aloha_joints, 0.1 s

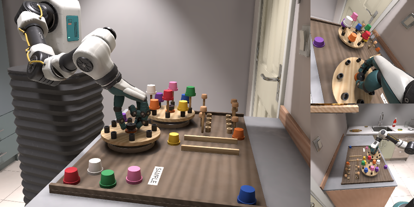R joints 49 36 63 59 -95 -55, 568 -437 68, 0 1 -100, 67 74 1, 24, tips 16 26 125, 23 65 126, 6 66 125, -10 40 66, -21 39 59. Torso joints 365. Base. Camera 931 -1172 350, -36 90 -26, 93 37 0
[0.855, 0.620, 1.107, 1.026, -1.659, -0.967, 0.25, 0.016, 0.026, 0.125, 0.023, 0.065, 0.126, 0.006, 0.066, 0.125, -0.010, 0.040, 0.066, -0.021, 0.039, 0.059, 0.365, 0.000, 0.000, 0.000]

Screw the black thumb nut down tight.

[0.902, 0.607, 1.038, 1.016, -1.698, -1.055, 0.08, 0.016, 0.036, 0.123, 0.023, 0.062, 0.125, 0.006, 0.064, 0.124, -0.010, 0.040, 0.063, -0.020, 0.039, 0.056, 0.365, 0.000, 0.000, 0.000]
